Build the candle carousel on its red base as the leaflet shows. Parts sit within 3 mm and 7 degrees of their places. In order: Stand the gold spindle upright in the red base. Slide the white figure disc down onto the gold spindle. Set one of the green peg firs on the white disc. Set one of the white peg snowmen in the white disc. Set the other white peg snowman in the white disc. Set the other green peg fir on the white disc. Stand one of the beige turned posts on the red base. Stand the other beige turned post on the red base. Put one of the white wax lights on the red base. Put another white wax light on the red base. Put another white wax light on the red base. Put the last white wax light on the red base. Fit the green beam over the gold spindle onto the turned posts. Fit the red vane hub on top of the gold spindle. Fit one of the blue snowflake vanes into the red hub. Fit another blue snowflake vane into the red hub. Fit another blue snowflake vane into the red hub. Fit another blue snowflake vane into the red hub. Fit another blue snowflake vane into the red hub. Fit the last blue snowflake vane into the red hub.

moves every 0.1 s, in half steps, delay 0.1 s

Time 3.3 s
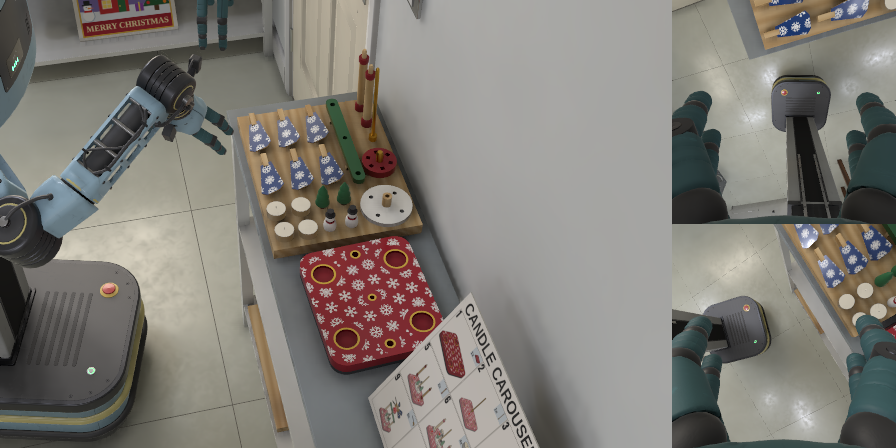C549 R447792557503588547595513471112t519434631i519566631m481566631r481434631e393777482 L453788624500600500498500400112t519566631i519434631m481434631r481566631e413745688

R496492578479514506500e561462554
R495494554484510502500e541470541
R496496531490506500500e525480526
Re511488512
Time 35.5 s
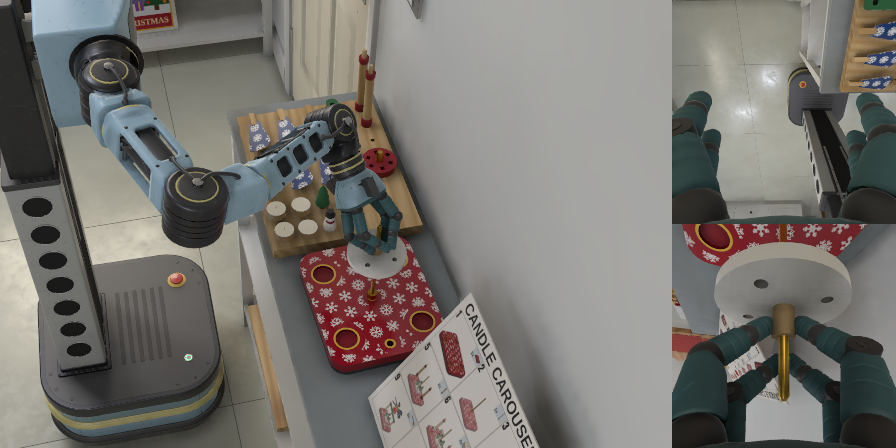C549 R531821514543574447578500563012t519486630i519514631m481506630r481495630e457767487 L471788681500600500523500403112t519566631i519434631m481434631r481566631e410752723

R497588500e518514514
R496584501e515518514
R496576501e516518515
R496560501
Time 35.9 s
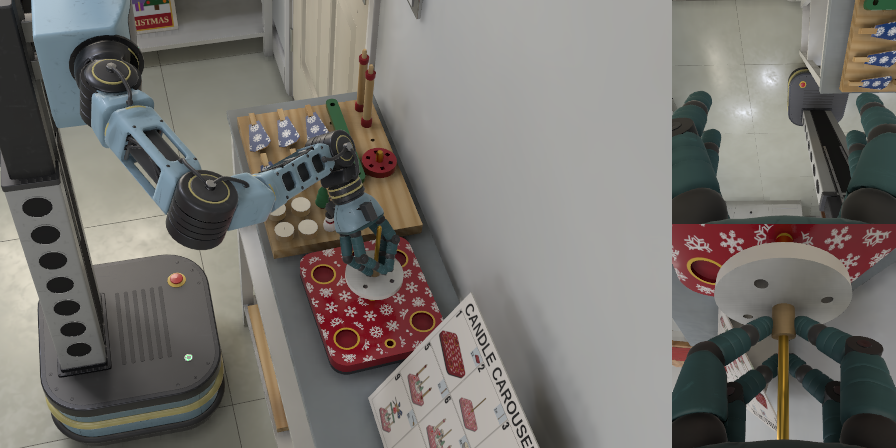C549 R531836514542574448578500563012t519486630i519514631m481506630r481495630e459770489 L471788681500600500523500403112t519566631i519434631m481434631r481566631e410753723

R497544500
R498528501
R497520500
R497512500
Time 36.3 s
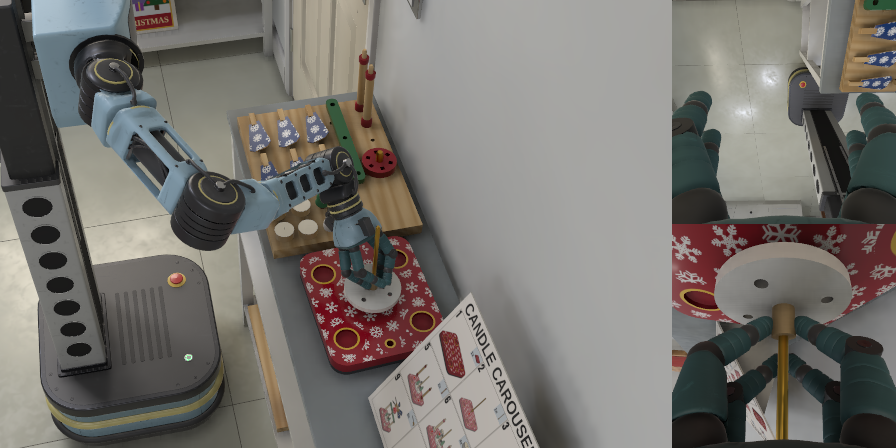C549 R531845514542574448578500563012t519486630i519514631m481506630r481495630e461773490 L471788681500600500523500403112t519566631i519434631m481434631r481566631e410752723

hold
hold
hold
Rt500507498i500487495m500489495r500510495
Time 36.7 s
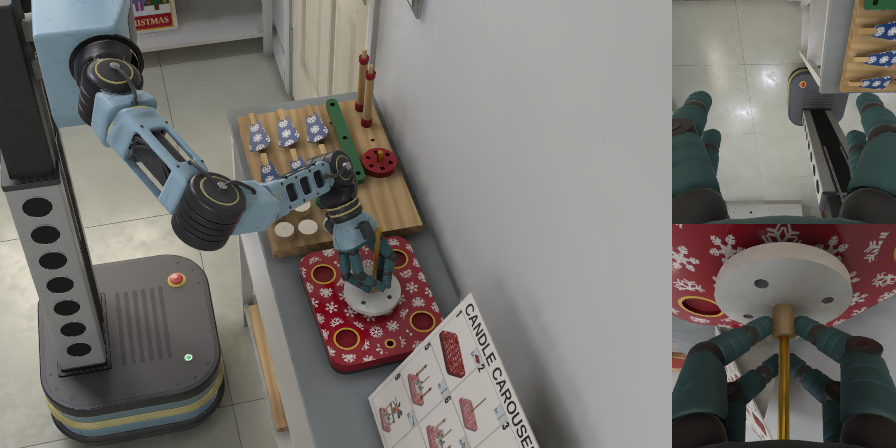C549 R531846514542574448578500563012t519486630i519514631m481506630r481495630e461773491 L471788681500600500523500403112t519566631i519434631m481434631r481566631e410752723

Rt500502499i500496498m500496498r500504498
Rt500499500i500501500m500501500r500499500
Rt500497500i500503500m500503500r500497500
Rt500495500i500505500m500505500r500495500
Rt500490500i500510500m500515500r500486500
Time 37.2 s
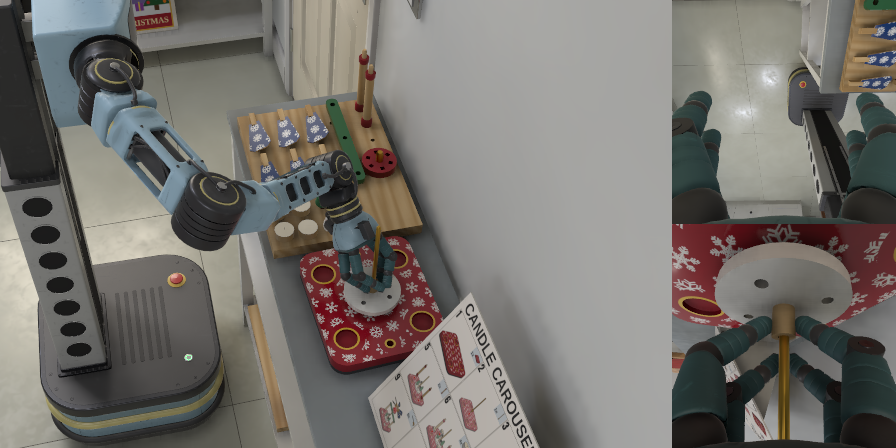C549 R531846514542574448578500563016t519484631i519516631m481507631r481492630e461773491 L471788681500600500523500403112t519566631i519434631m481434631r481566631e410752723

Rt500494500i500507500r500486500
Rt500498500i500503500r500489500
Rm500505500
R498498501
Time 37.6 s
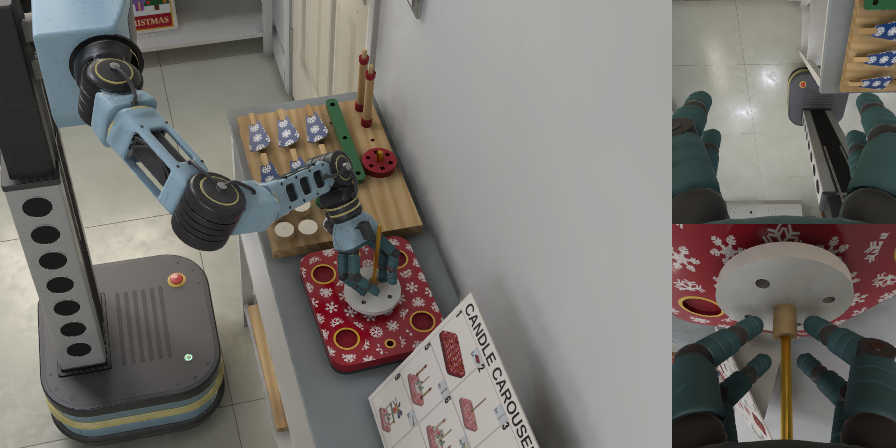C549 R531846514542574448578500563031t519476631i519524631m481521631r481479630e461773491 L471788681500600500523500403112t519566631i519434631m481434631r481566631e410752723

R498494501
R498484501
R497470502
R488452511505500504500
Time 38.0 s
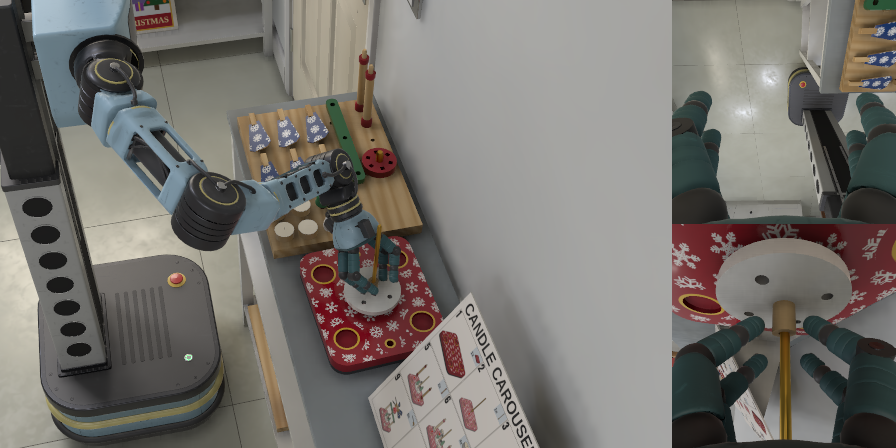C549 R531845514542574448578500563030t519477631i519523631m481523631r481477630e461773491 L471788681500600500523500403112t519566631i519434631m481434631r481566631e410752723

R477440525512498509500
R455442554522494519500
R434452582533492527500
R418468607542490536500
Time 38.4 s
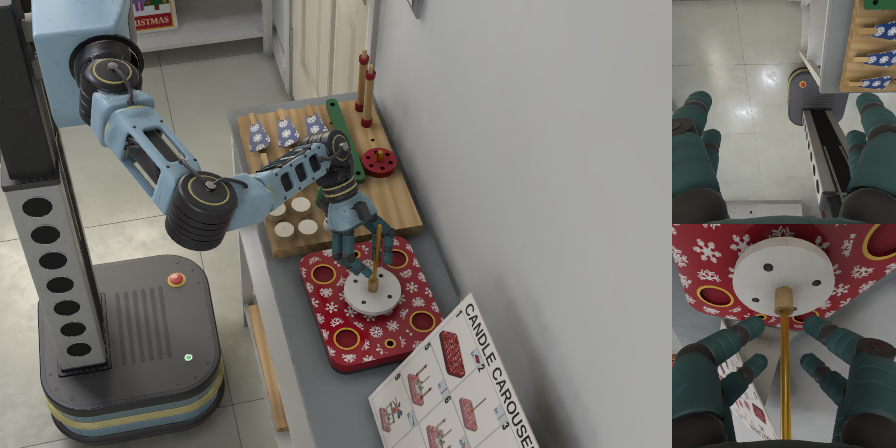C549 R526836520538581455577500564030t519477631i519523631m481523631r481477630e459771488 L471788681500600500523500403112t519566631i519434631m481434631r481566631e410752723

R411480620547488542500
R412492629542490539500e522492516
R418502637533492533500
R434514645521496521500
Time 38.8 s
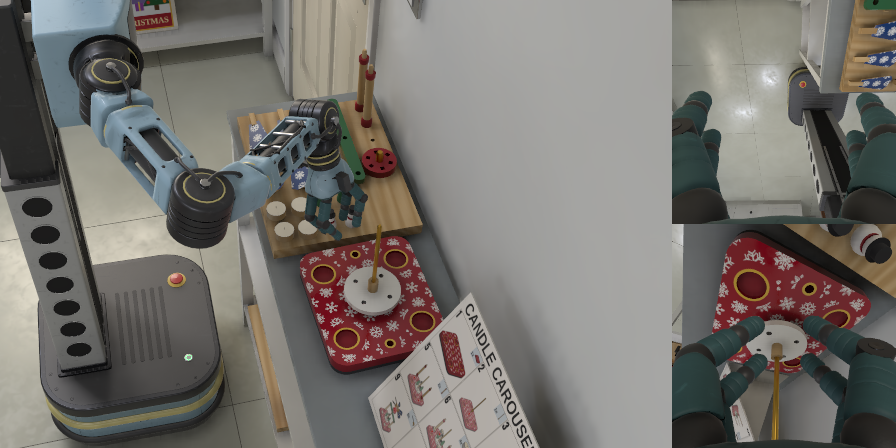C549 R512834540521595478573499569030t519477631i519523631m481523631r481477630e459769488 L471788681500600500523500403112t519566631i519434631m481434631r481566631e410752723

R450524649
R464530645
R476532631e574524597
R484526602
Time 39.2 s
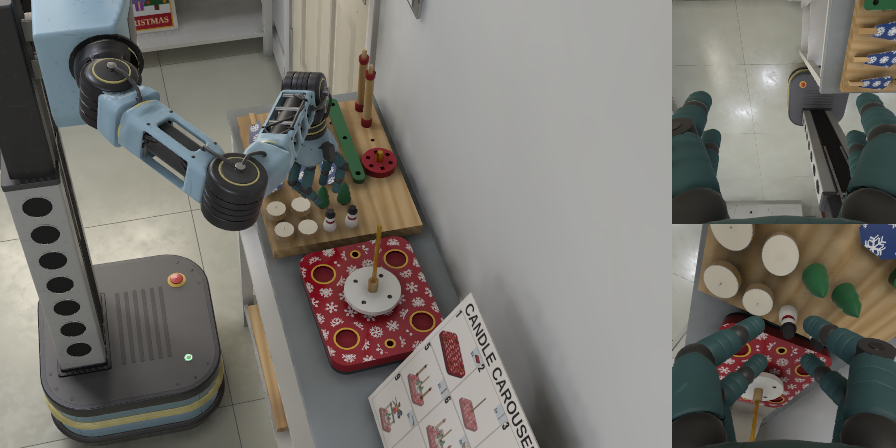C549 R504838565515598484572500570030t519477631i519523631m481523631r481477630e470772499 L471788682500600500523500403112t519566631i519434631m481434631r481566631e410752723

R489520568
R493510538
hold
hold
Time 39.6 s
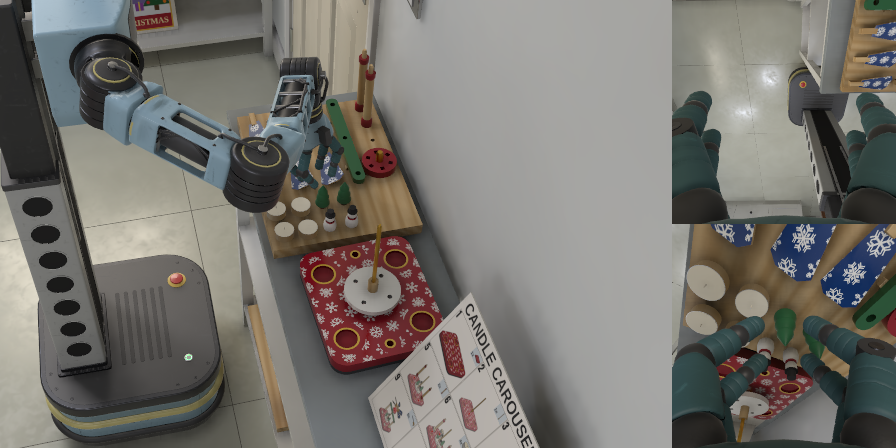C549 R502841576515598484572500569030t519477631i519523631m481523631r481477630e478774511 L471788682500600500523500403112t519566631i519434631m481434631r481566631e410752723

hold
R499500498
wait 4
R498500497
hold
hold
hold
R499508498
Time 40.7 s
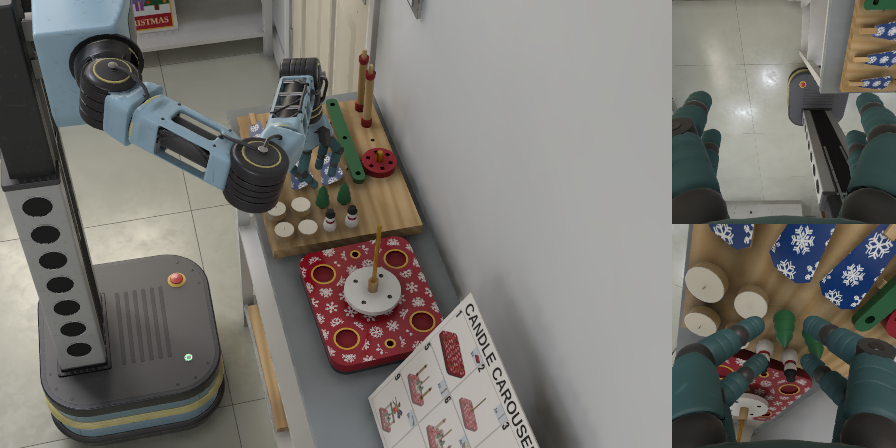C549 R502841576515598485572500570030t519477631i519523631m481523631r481477630e478774511 L471788682500600500523500403112t519566631i519434631m481434631r481566631e410752723

R499520498500498500500
R499538498
R499548498
R499548498
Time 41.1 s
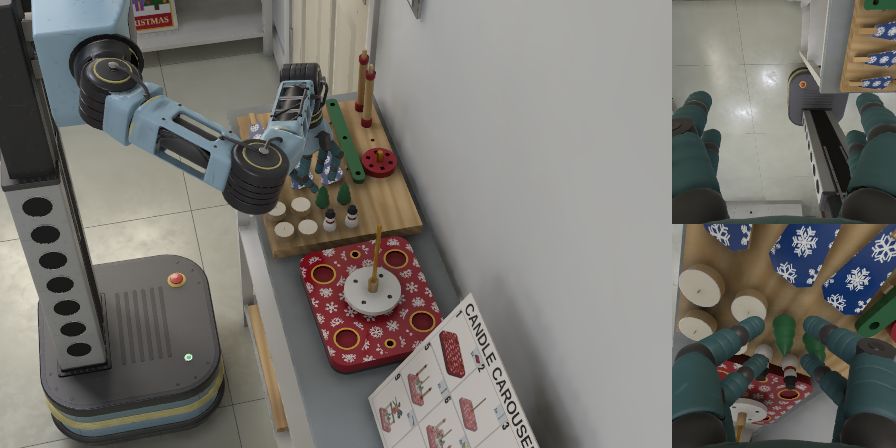C549 R503845576515598485571500570030t519477631i519523631m481523631r481477630e478776511 L471788682500600500523500403112t519566631i519434631m481434631r481566631e410752723

R499536498
R499520498
R499508498
hold
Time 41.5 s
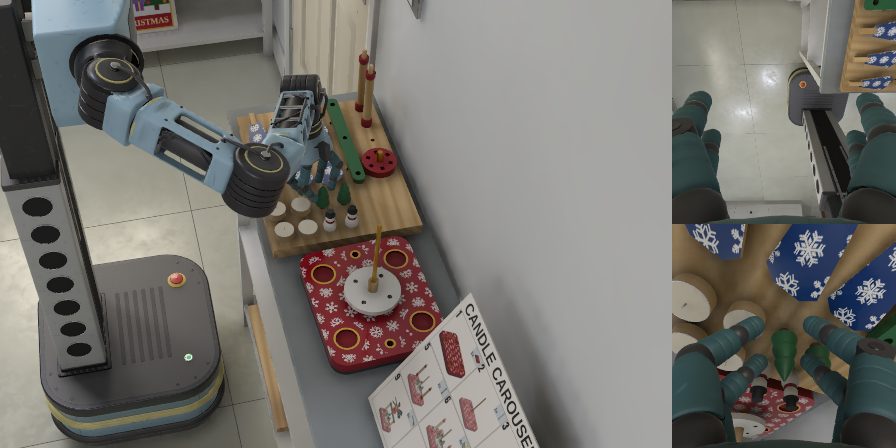C549 R503851576515598485571500570030t519477631i519523631m481523631r481477630e477778512 L471788682500600500523500403112t519566631i519434631m481434631r481566631e410752723

hold
R497500500t500504500i500496500m500496500r500504500
R498500501502502499500
Rt500504500i500496500m500496500
R497500500t500504500i500496500m500496500r500503500
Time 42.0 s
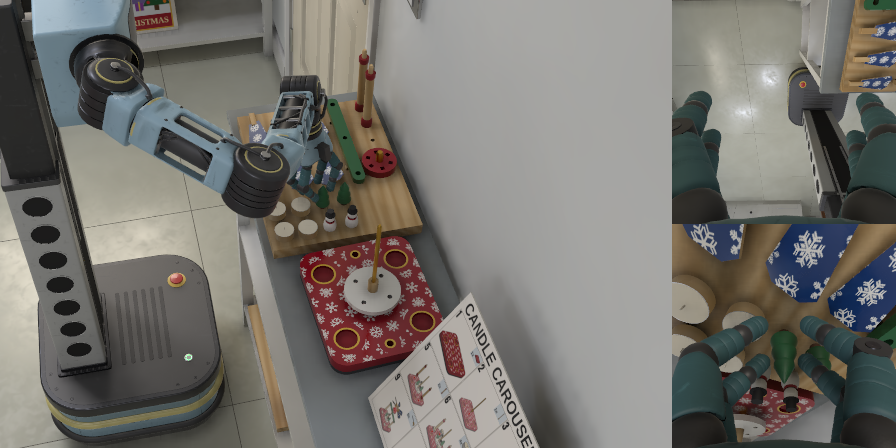C549 R503851576515598485572500570023t519480631i519520631m481520631r481480630e477779512 L471788682500600500523500403112t519566631i519434631m481434631r481566631e410752723

R497500500t500504500i500496500m500496500r500503500
Rt500504500i500496500m500496500r500503500
Rt500504500i500496500m500496500r500503500
Rt500504500i500496500m500496500r500503500
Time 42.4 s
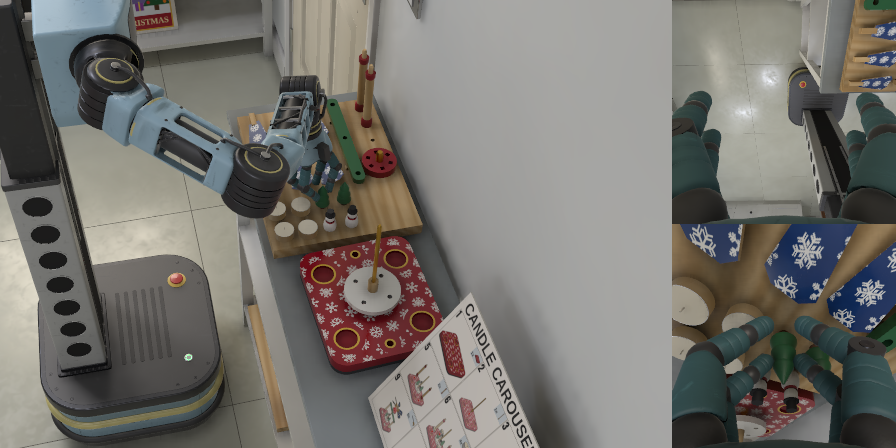C549 R502851576515598485572499570014t519485631i519516631m481516631r481483630e477779512 L471788682500600500523500403112t519566631i519434631m481434631r481566631e410752723

Rt500504500i500496500m500501500r500499500
Rt500504500i500496500r500498500
Rt500504500i500496500
Rt500504500i500496500
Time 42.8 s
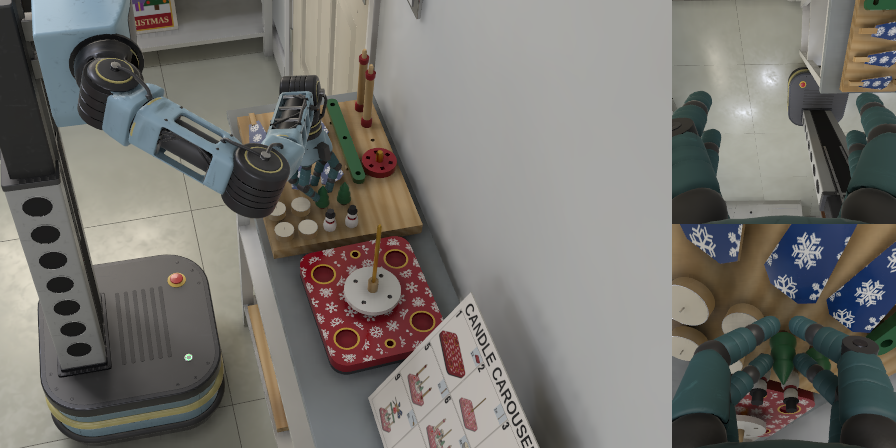C549 R502851576515598485572499570005t519490631i519511631m481516631r481482631e477779512 L471788682500600500523500403112t519566631i519434631m481434631r481566631e410752723

Rt500504500i500496500
Rt500504500i500496500
Ri500496500
Rt500503499i500495498m500494499r500505499
Rt500502500i500496500m500496500r500504500
Rm500496501
